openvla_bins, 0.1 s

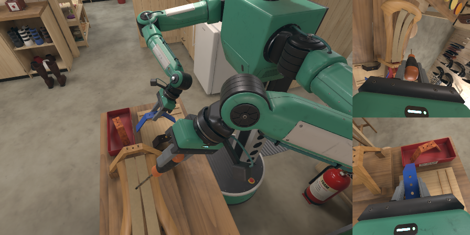R -101 -12 865, -58 66 47, -26 -70 66, 36. L -15 95 419, -58 58 57, -76 -13 -64, 29. Base. Camera 798, -3 -68 -73

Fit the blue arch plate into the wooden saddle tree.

118 134 114 128 128 128 53 128 128 128 128 128 128 31 128 128 128
